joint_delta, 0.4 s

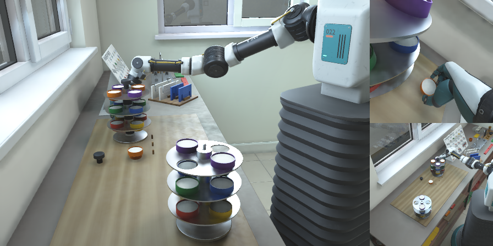R joints 44 47 41 57 -61 -22, 521 -637 45, 4 17 -98, 97 -24 0, 34, tips 15 13 124, 15 79 125, 6 43 74, -10 40 66, -21 39 59. Torso joints 316. Base. Camera 938 583 504, -47 -80 -36, -86 51 -1

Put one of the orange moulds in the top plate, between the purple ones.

R506498489499503493482t500509499i500489499m500500499r500500498l500500499 B500500500
